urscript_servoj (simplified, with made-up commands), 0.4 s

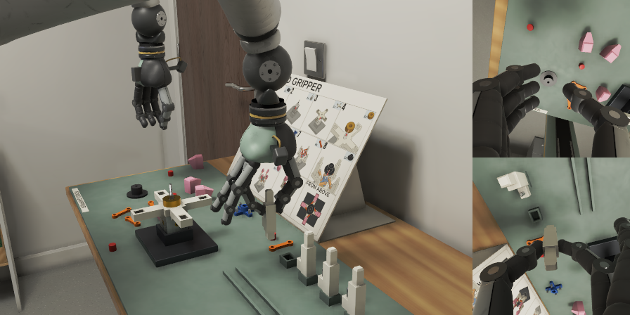R joints 107 27 -119 95 -68 13 -10, 555 -151 121, 0 1 -100, -98 21 0, 11, tips 0 -16 144, 23 79 145, 0 13 145, -23 88 141. L joints 118 50 -121 110 -77 13 -107, 501 295 179, 0 1 -100, 27 -96 -1, 28, tips 0 24 145, 23 -22 146, 0 -22 146, -23 -21 146. Torso joints 781. Base. Camera 172 -856 479, 40 86 -32, 90 -43 -4
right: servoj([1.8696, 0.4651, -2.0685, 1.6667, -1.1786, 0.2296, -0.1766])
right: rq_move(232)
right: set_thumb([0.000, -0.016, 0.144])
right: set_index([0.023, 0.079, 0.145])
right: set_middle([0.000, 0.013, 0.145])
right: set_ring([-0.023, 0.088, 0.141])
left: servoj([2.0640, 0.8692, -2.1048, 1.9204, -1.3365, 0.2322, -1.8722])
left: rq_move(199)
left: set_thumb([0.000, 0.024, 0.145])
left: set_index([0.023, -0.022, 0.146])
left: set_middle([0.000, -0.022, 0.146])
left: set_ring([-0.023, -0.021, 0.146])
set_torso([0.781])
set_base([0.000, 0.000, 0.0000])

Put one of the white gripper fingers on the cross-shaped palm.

right: servoj([1.9469, 0.4126, -1.9535, 1.9348, -1.2340, 0.2395, 0.7028])
right: rq_move(255)
right: set_thumb([0.000, 0.008, 0.132])
right: set_middle([0.000, -0.021, 0.125])
right: set_ring([-0.023, 0.090, 0.140])
left: servoj([2.0664, 0.8692, -2.1040, 1.9201, -1.3387, 0.2345, -1.8728])
left: rq_move(198)
left: set_thumb([0.000, 0.023, 0.145])
left: set_ring([-0.023, -0.022, 0.146])
set_torso([0.779])
set_base([0.000, 0.000, -0.0001])
